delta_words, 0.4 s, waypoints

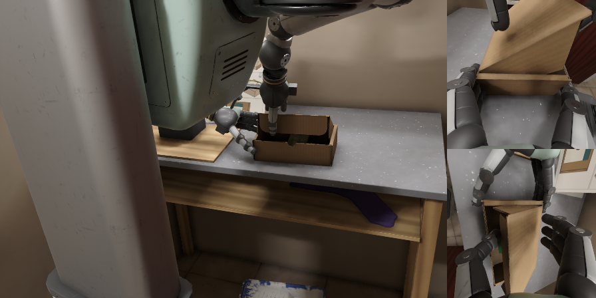R 100 481 1123, 1 90 43, 20 -43 88, 70, tips 0 -45 145, 23 42 147, 0 43 146, -23 42 146. L 57 554 1154, 82 48 -32, -37 1 -93, 126, tips 0 78 144, 23 -74 146, 0 -71 146, -23 -70 146. Base. Camera 594, -4 45 89, 100 9 0

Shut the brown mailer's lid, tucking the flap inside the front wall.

R down 11 near 4 tipnear 12 cw 2 tipleft 3 close 3t500503500i500500500m500500500r500500500 L near 2 tipaway 0 close 57t500470508i500504502m500531505r500530504 B500500500
